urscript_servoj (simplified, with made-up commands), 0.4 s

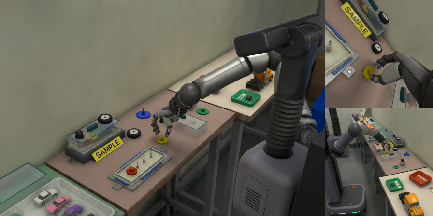R joints 141 28 47 116 -92 -45 72, 488 -14 36, 0 0 -100, 97 22 0, 25, tips 12 21 105, 20 58 105, 5 59 106, -8 34 55. Torso joints 547. Base. Camera -283 669 712, 65 -58 -49, -66 -75 1
servoj([2.4629, 0.4884, 0.8183, 2.0192, -1.6042, -0.7786, 1.2644])
rq_move(177)
set_thumb([0.012, 0.021, 0.105])
set_index([0.020, 0.058, 0.105])
set_middle([0.005, 0.059, 0.106])
set_ring([-0.008, 0.034, 0.055])
set_torso([0.547])
set_base([0.000, 0.000, 0.0000])

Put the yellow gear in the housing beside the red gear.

servoj([2.4379, 0.4697, 0.7933, 2.0318, -1.6676, -0.7503, 1.3266])
set_thumb([0.013, 0.021, 0.105])
